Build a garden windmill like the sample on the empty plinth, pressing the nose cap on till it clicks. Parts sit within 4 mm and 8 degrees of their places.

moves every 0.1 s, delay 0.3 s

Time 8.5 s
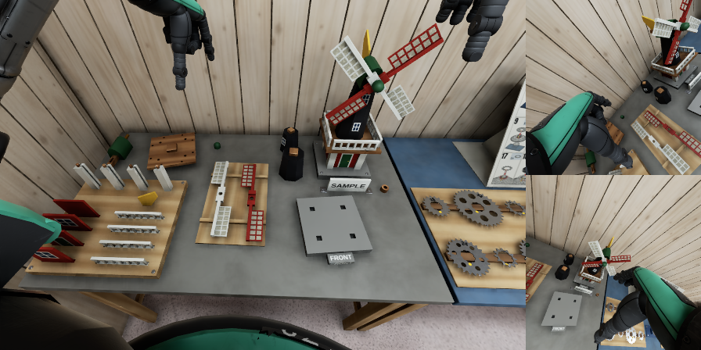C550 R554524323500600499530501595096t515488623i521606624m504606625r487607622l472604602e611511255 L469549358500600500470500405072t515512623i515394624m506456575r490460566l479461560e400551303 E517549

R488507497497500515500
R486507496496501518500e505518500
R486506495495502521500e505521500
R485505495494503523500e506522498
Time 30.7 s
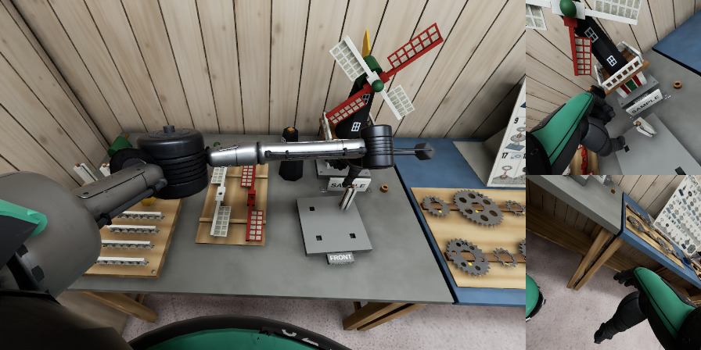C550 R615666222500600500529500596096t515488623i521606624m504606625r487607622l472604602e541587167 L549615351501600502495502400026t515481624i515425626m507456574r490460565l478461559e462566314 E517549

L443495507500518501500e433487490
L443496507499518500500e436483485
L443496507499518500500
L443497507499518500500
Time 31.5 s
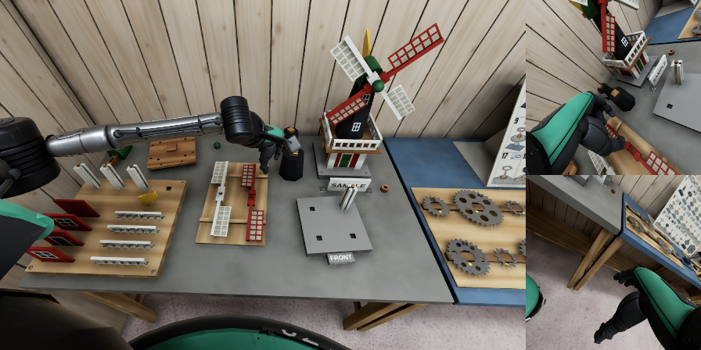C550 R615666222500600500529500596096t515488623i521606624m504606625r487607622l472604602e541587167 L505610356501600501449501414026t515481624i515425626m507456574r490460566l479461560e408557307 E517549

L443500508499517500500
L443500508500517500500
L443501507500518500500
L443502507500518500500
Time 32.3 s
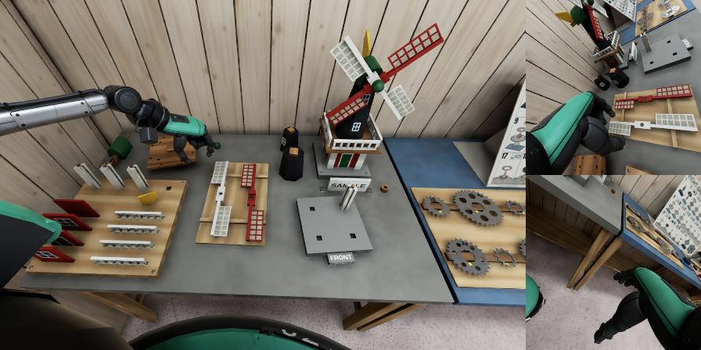C550 R615666222500600500529500596096t515488623i521606624m504606625r487607622l472604602e541587167 L456610362501600502414501450026t515481624i515425626m507456574r490460566l479461560e384542285 E517549

L444507506500518500500
L445509507500517501500
L447511507500516501500e513510519
L456515505499513501500
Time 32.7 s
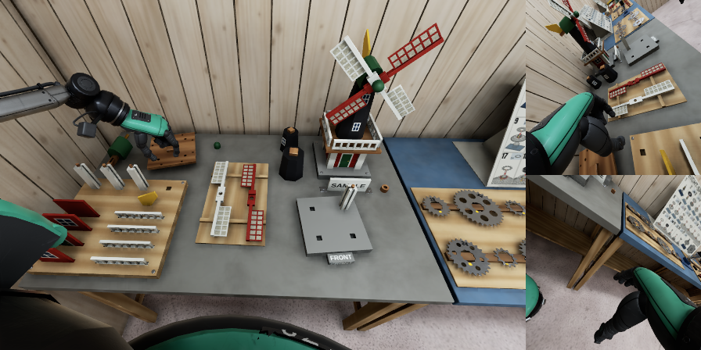C550 R615666222500600500529500596096t515488623i521606624m504606625r487607622l472604602e541587167 L429612365501600502403501477026t515481624i515425626m507456574r490460566l479461560e383542284 E517549

L466517505500508501500
L480522502500504501500
L491524501
L497523500
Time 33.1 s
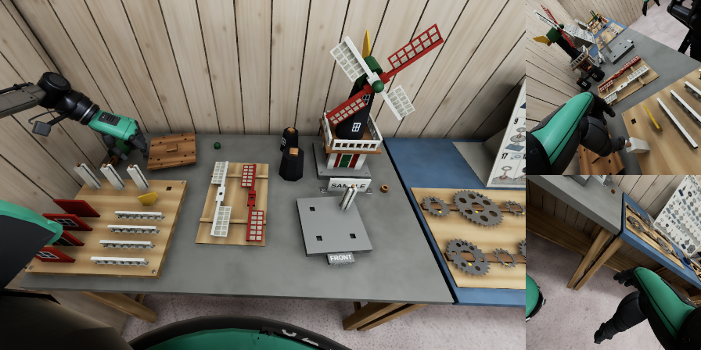C550 R615666222500600500529500596096t515488623i521606624m504606625r487607622l472604602e541587167 L407617367501600502400501498026t515481624i515425626m507456574r490460566l479461560e388546291 E517549

L499520500
L500512500500500501500
hold
L500500500
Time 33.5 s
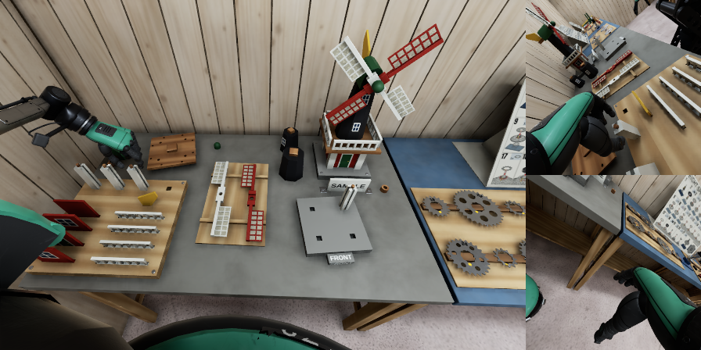C550 R615666222500600500529500596096t515488623i521606624m504606625r487607622l472604602e541587167 L401626368501600502400501502026t515481624i515425626m507456574r490460566l479461560e393552295 E517549

hold
hold
hold
L500499501
L501499501
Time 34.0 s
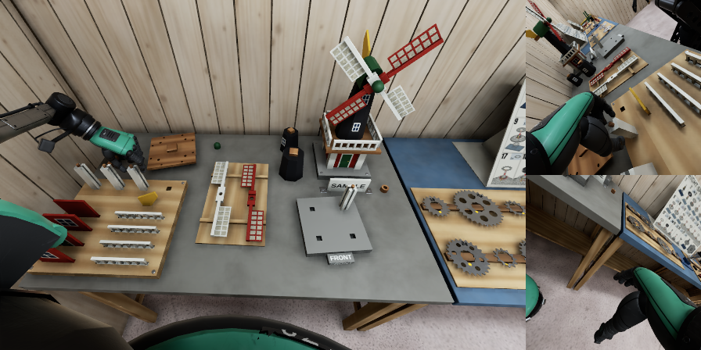C550 R615666222500600500529500596096t515488623i521606624m504606625r487607622l472604602e541587167 L401629368500600502400500502026t515481624i515425626m507456574r490460566l479461560e394553296 E517549

hold
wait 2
L499504500t500499500i500502500
L499507500t501494499i501507499m500500499r500500499l500500499
L500506500t500498500i500503500m499500500r500500501l499500500
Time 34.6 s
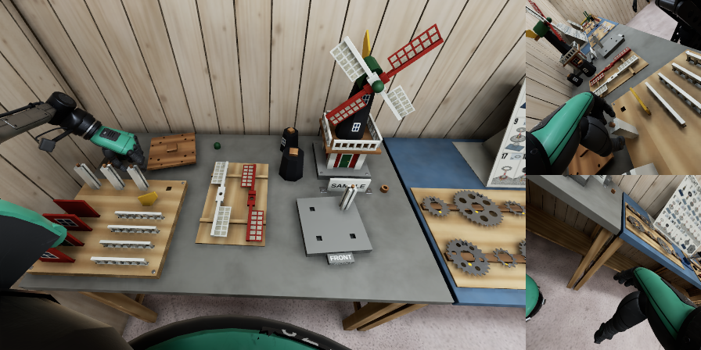C550 R615666222500600500529500596096t515488623i521606624m504606625r487607622l472604602e541587167 L402629368500600502400500502026t515481624i515425626m507456574r490460566l479461560e394553296 E517549

Lt500496500i500505500l500500501
Li500504500r500500501l500500501
Lt500497500i500506500
Lt500496500i500505500
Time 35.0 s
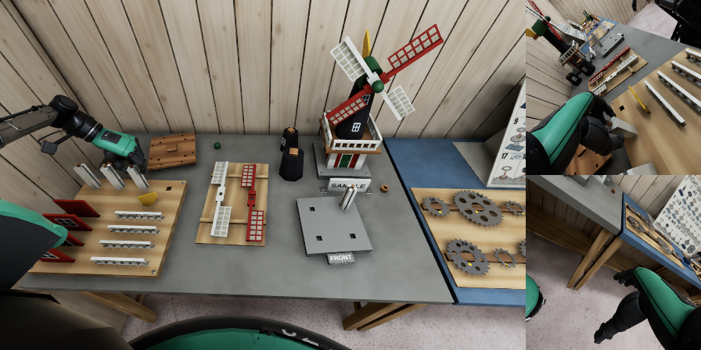C550 R615666222500600500529500596096t515488623i521606624m504606625r487607622l472604602e541587167 L401631368500600501400500502020t515478624i515429625m506456574r490460566l479461559e395554297 E517549

Li500505500
Lt500496500i500506500
Lt500496500i500506500
Lt500496500i500506500
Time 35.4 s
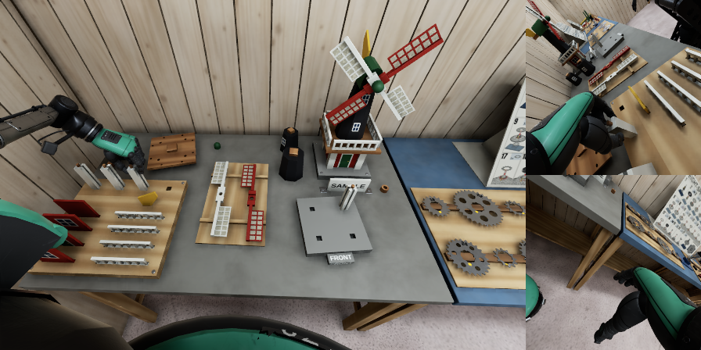C550 R615666222500600500529500596096t515488623i521606624m504606625r487607622l472604602e541587167 L401631368500600502400500502014t515475624i516435626m506456574r490460567l478461560e395554297 E517549

Lt500496499i501506498r500500499l500500499
Lt501488497i502513495m500500498r500500497l501500498
Lt502480494i504519492m500500497l501500497
Lt502478493i503519492r500500497
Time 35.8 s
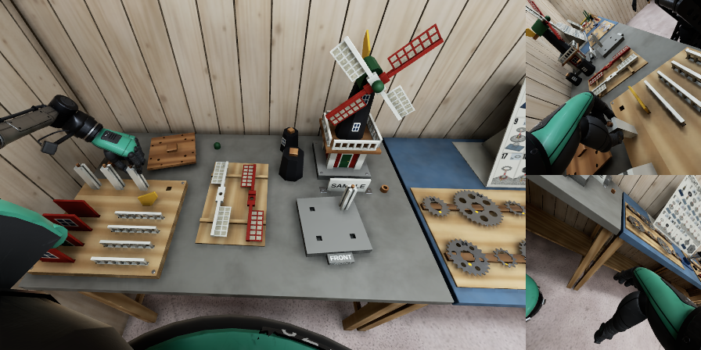C550 R615666222500600500529500596096t515488623i521606624m504606625r487607622l472604602e541587167 L401631368500600502400500502010t515472625i515439626m506456574r490460567l478461560e395554297 E517549

L500498500t502477493i503520492m500500497r500500497l501500497
L500492500t502478493m501500497r500500497
L501485500m500500497r500500497l501500498
L505481498m500500497r500500497l500500498
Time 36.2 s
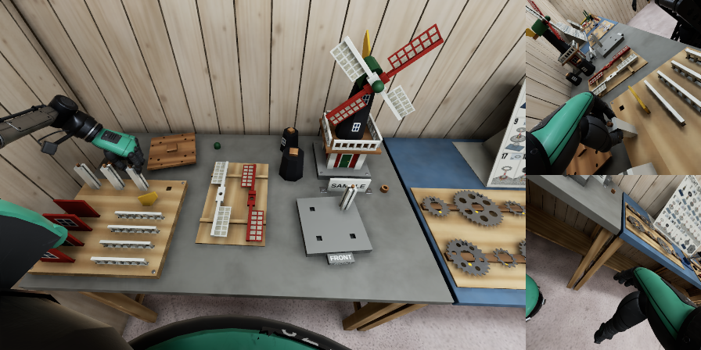C550 R615666222500600500529500596096t515488623i521606624m504606625r487607622l472604602e541587167 L401631368500600502400500502008t515471624i516441625m506456571r490460563l479461557e395554297 E517549

L511480497500499500500
L523481494500496500500m500500497r500499497l500500498
L536483491500492500500
L545486488500488499500m500500497l500499498
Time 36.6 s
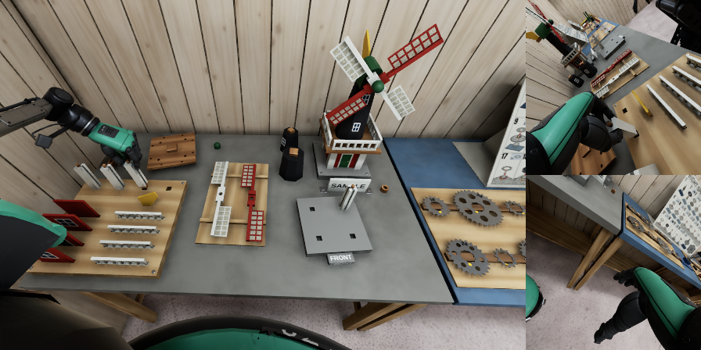C550 R615666222500600500529500596096t515488623i521606624m504606625r487607622l472604602e541587167 L402626368500600502400500502008t515471624i516441625m506456568r491460560l479461555e393552295 E517549

L550488486500485499500
L553491485500483499500m500499498r499499499l500499499
L554492486500483499500
L553493486500483499500
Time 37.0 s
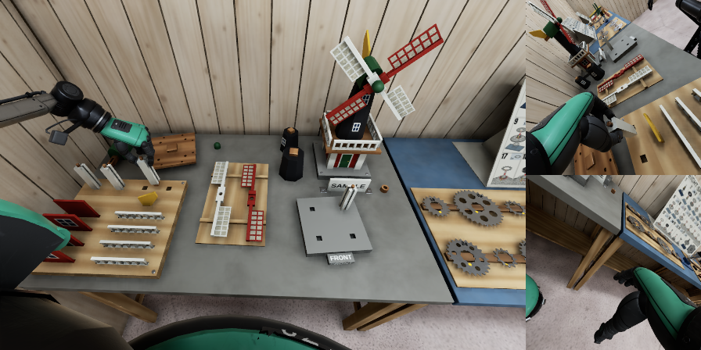C550 R615666222500600500529500596096t515488623i521606624m504606625r487607622l472604602e541587167 L418619364499600502401500489008t515471624i516441625m506455564r491459557l479460552e386545287 E517549

L553494486500483499500r500498499l500499499
L553496486500483500500
L553496486500484500500
L553496486500483499500
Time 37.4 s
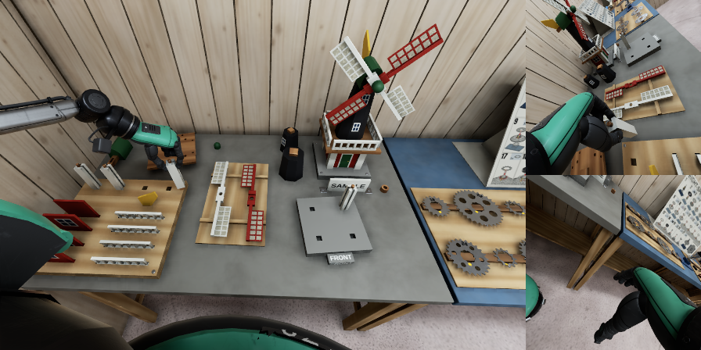C550 R615666222500600500529500596096t515488623i521606624m504606625r487607622l472604602e541587167 L441615358500600501406500465008t515471624i516441625m506454563r490458557l479460551e382540282 E517549

L553496486500483499500e509509515
L553497486500483500500
L553497486500483500500
L553499486500483500500
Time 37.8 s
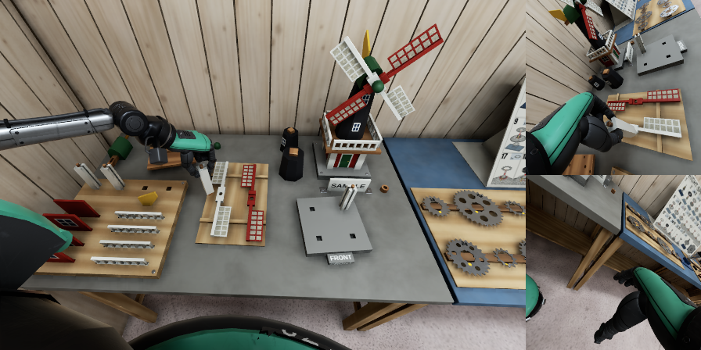C550 R615666222500600500529500596096t515488623i521606624m504606625r487607622l472604602e541587167 L460614353500600501416500446008t515471624i516441625m506454563r490457556l478459551e383542283 E517549

L553499487501483499500
L553499487501483499500
L553499486500483500500
L553500486500483500500
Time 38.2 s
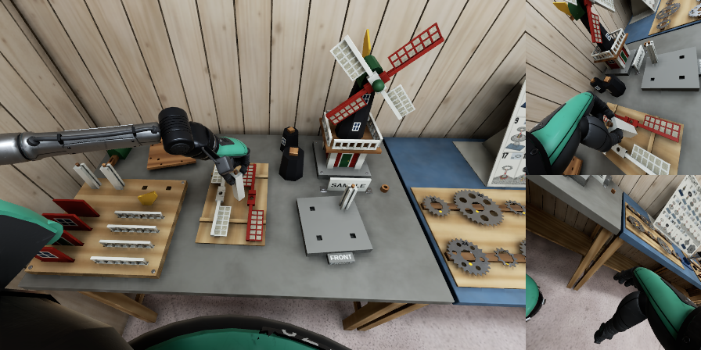C550 R615666222500600500529500596096t515488623i521606624m504606625r487607622l472604602e541586167 L486613345500600500433500426008t515471624i516441625m506454563r490457556l478459551e390549293 E517549

L553501486500483500500e557527525
L553502486500483500500e562523521
L553502486501483501500e566521516
L553503486501483501500e568519509
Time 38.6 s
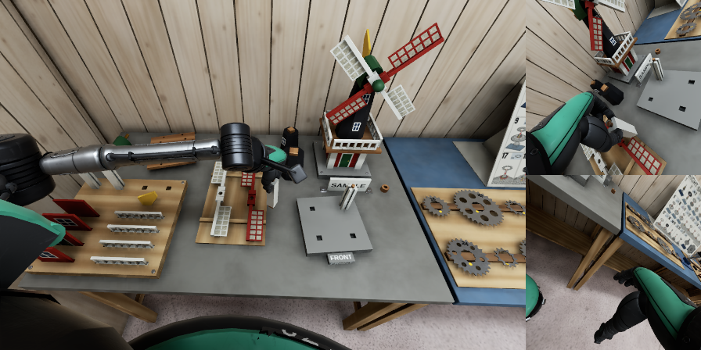C550 R615666222500600500529500596096t515488623i521606624m504606625r487607622l472604602e541586167 L506613340501600500450500413008t515471624i516441625m506454563r490457556l478459551e408562305 E517549

L553504486500484500500e568515503
L553504485500484500500e568511497
L552506485500484500500e568508491
L551508486501484500500e565505486
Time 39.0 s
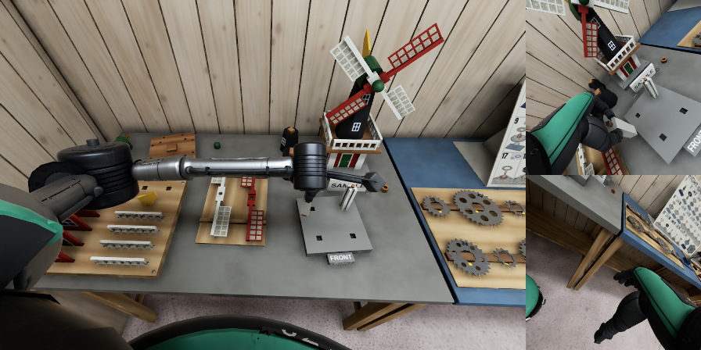C550 R615666222500600500529500596096t515488623i521606624m504606625r487607622l472604602e541587167 L531615334500600500476500403008t515471624i516441625m506454563r490457556l478459551e435571311 E517549

L549511487501486500500e560501483
L540513489500491500500e547494487
L528516492500495499500e531488494
L514517496e516489499
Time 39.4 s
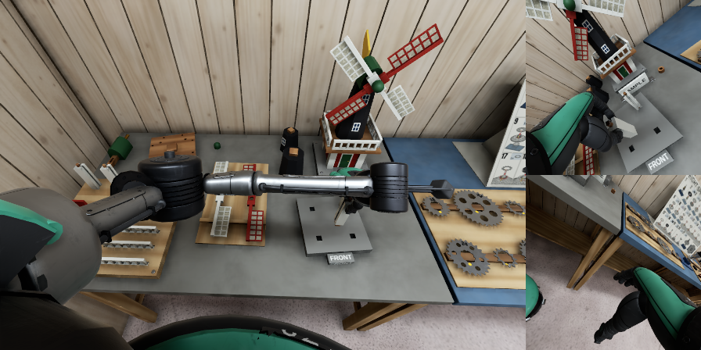C550 R615666222500600500529500596096t515488623i521606624m504606625r487607622l472604602e541587167 L552618328500600500499500400008t515471624i516441625m506454563r490457556l478459551e463575308 E517549

L505515499e506496499
L500509500
Lt503478492l500499500
hold
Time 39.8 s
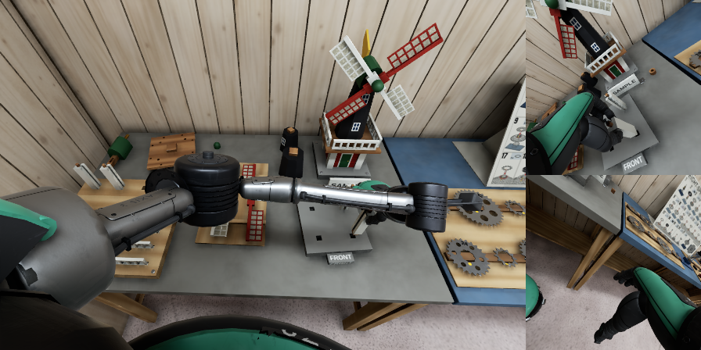C550 R615666222500600500529500596096t515488623i521606624m504606625r487607622l472604602e541587167 L563624325500600500506500400008t515471624i516441625m506454563r490457556l478459551e478571304 E517549

hold
hold
Lt503480493
hold
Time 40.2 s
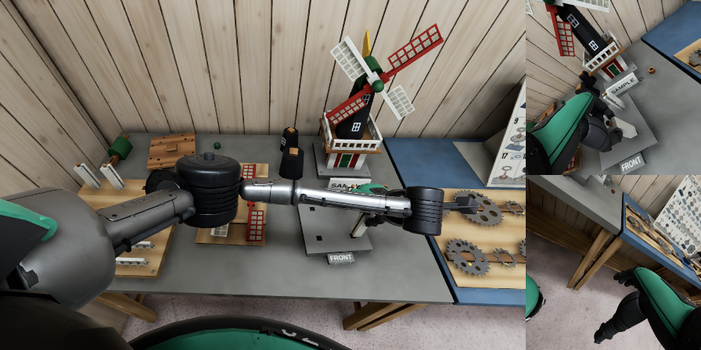C550 R615666222500600500529500596096t515488623i521606624m504606625r487607622l472604602e541587167 L563626325501600500506500400008t515470624i516440625m506454563r490457556l478458551e479572304 E517549

hold
L499502501500499500500
L499504501500498500500
L500504501
L500503500
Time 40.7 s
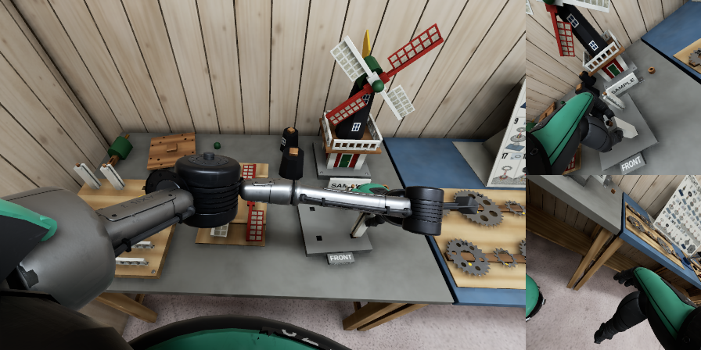C550 R615666222500600500529500596096t515488623i521606624m504606625r487607622l472604602e541587167 L563626325501600500506500400008t516470624i516440625m506454563r490457556l478458551e479572304 E517549

L500503500
L500504500
L500505500
L500506500
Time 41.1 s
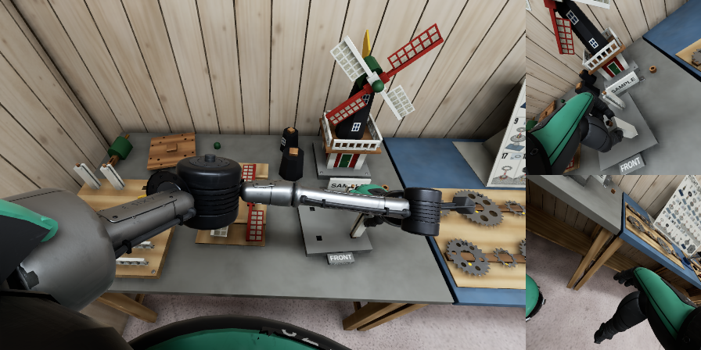C550 R615666222500600500529500596096t515488623i521606624m504606625r487607622l472604602e541587167 L563628325500600500508500400008t516470624i516440625m506454563r490457556l478458551e479572304 E517549

hold
L500501500
hold
hold
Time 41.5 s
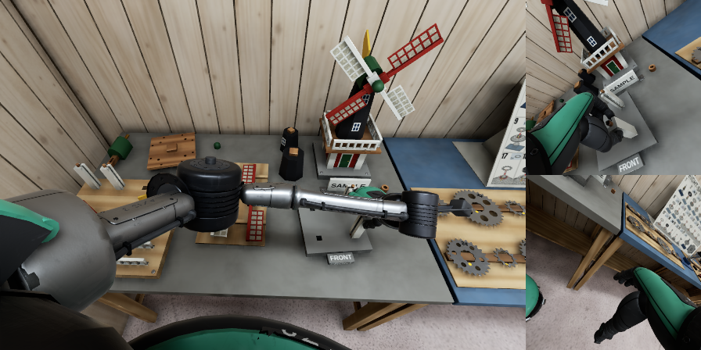C550 R615666222500600500529500596096t515488623i521606624m504606625r487607622l472604602e541587167 L563630325500600500508500400008t516470624i516440625m506454563r490457556l478458551e479573303 E517549

L500503500
L500507500t502484495i503516494
Lt501495499i501505499
Lt500501500i500499500
L499501500t500501500i499499500
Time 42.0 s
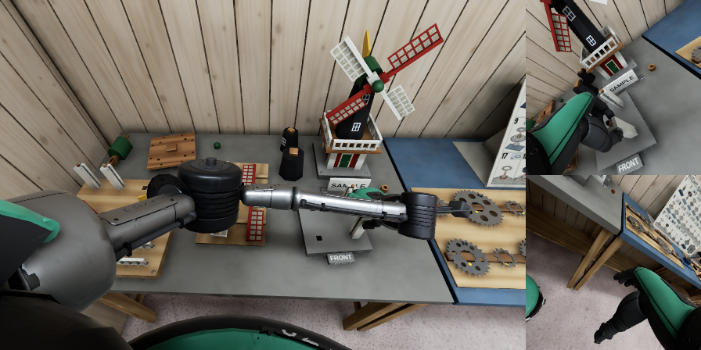C550 R615666222500600500529500596096t515488623i521606624m504606625r487607622l472604602e541587167 L563631325501600500508500400008t516470624i516440625m506454563r490457556l478458551e479573303 E517549

Lt500502500i499499500
Lt500502500i499498500
Lt500505500i500493500m500500502r500501501l500501501
Lt500507500i500490499m500499504r500501502l501503503
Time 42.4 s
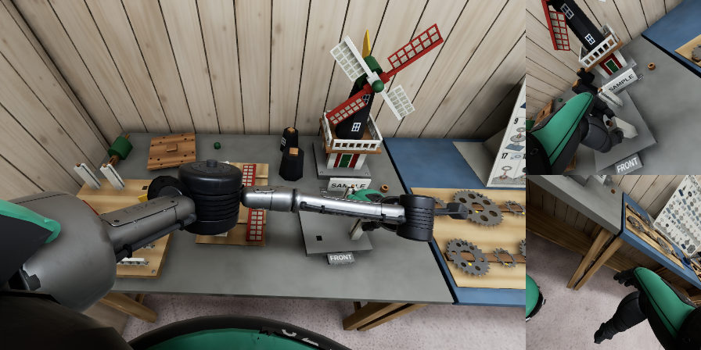C550 R615666222500600500529500596096t515488623i521606624m504606625r487607622l472604602e541587167 L563632325501600500508500400011t516472624i516438626m506454563r490457556l478458551e479574302 E517549

Lt500504500i500493499m500501505r500502506l500501504
Lt500501500m500502507r500501504l501502504
L500498500t500501500i500498500m500502507r500501507l501501506
L500489500m500501504r500501505l501501504
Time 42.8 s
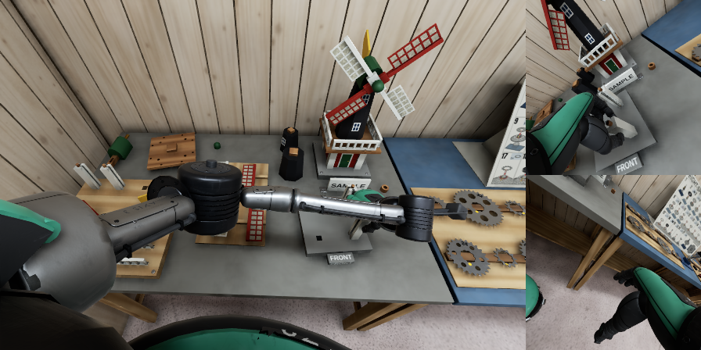C550 R615666222500600500529500596096t515488623i521606624m504606625r487607622l472604602e541587167 L562633325501600500508500400019t516477624i515432626m506454565r490458557l478459552e479574302 E517549

L500478500t500503500i500497500m500500502r500501503e500491507
L498472501m500500501r500500502l500500501e499484512
L494472502l500500501e496482514
L482476505500498501500m500500501e486487515
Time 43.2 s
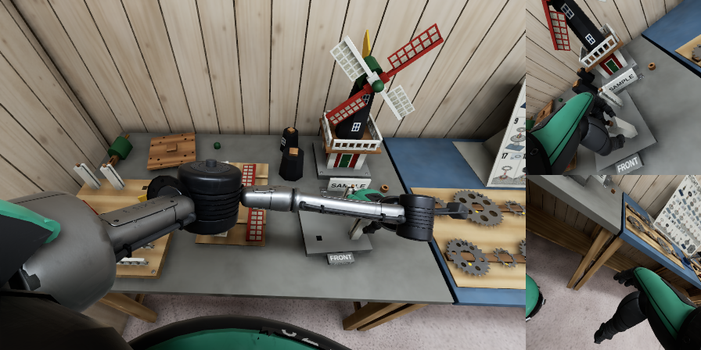C550 R615666222500600500529500596096t515488623i521606624m504606625r487607622l472604602e541587167 L562631325501600500508500400022t515479624i515428625m506457573r490459564l479461558e479574303 E517549

L470480507500495501500e476493515
L457484510500492500500e466499514
L449487512500489500500e460501512
L445491513499487501500e458502510
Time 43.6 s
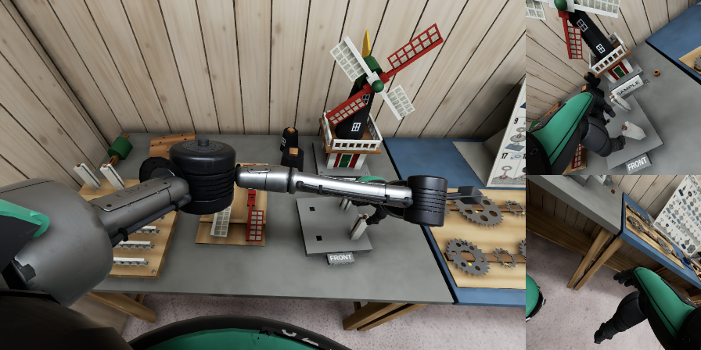C550 R615666222500600500529500596096t515488623i521606624m504606625r487607622l472604602e541587167 L559620326500600500509500400025t515481624i515426625m506457574r490459566l479461559e476567308 E517549

L444494514499486501500e458502507
L444495514500486501500e457501504
L444494514500486501500e456499502
L443496513499486501500e456499499
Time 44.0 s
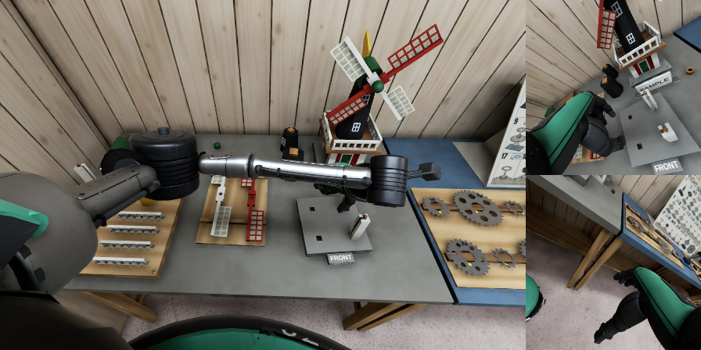C550 R615666222500600500529500596096t515488623i521606624m504606625r487607622l472604602e541587167 L540614331501600500523500403025t515481624i515425625m506457574r490459566l479461559e460567314 E517549

L443497513499485501500e456499496
L443497514500485500500e456496494
L444498513500486500500e456494492
L444499513500486501500e458494489
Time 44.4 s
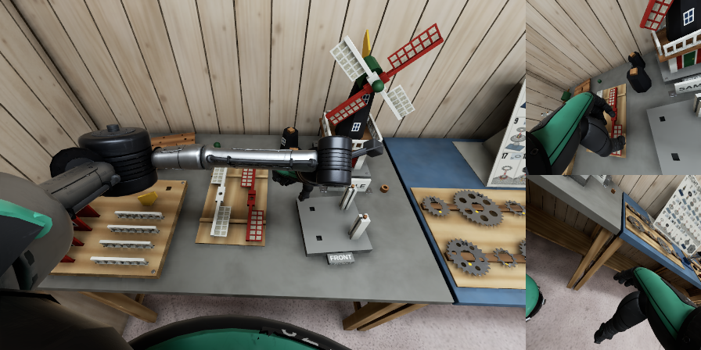C550 R615666222500600500529500596096t515488623i521606624m504606625r487607622l472604602e541587167 L516612336501600500542500409025t515481624i515425625m506457574r490459566l479461559e441567315 E517549

L444498514500486501500e460491487
L444499513500487501500e460488486
L444499513500487501500
L445500513499486500500
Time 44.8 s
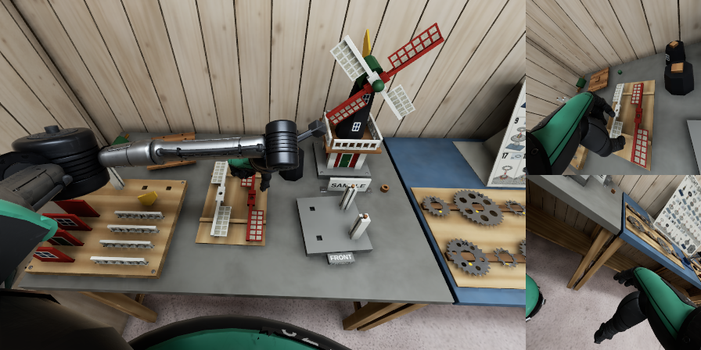C550 R615666222500600500529500596096t515488623i521606624m504606625r487607622l472604602e541587167 L492610342501600500560500420025t515481624i515425625m506457574r490459566l479461559e423565311 E517549

L444499514500486500500
L444500514500486501500
L444501513500486501500
L445501513500487500500e476481482
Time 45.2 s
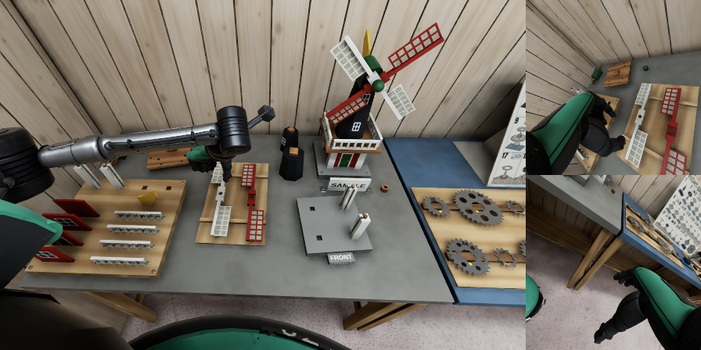C550 R615666222500600500529500596096t515488623i521606624m504606625r487607622l472604602e541586167 L469610348501600500575499433025t515481624i515425625m506457574r490459566l479461559e406560304 E517549

L445501513500487500500
L444501514500486500500
L444503513500486501500
L445503513500487501500
